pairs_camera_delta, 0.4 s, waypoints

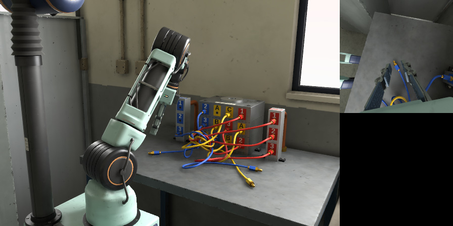R -61 62 1322, -34 91 25, 9 -23 97, 34. Base. Camera 474, 0 -97 -23

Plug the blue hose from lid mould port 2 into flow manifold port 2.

position x=+11 y=+62 z=+7 rotation rx=+0.0 ry=-13.2 rz=-4.1 | base forward=+0 left=+0 turn_left=+0.0
